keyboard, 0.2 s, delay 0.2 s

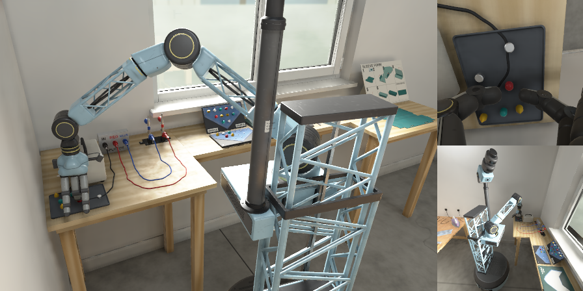R -494 734 1011, 0 100 0, 30 0 -95, 25, tips 0 -25 158, 30 122 159, 0 23 160, -30 123 159. Base. Camera 773, 1 46 89, 100 -3 0

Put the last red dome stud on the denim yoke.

-
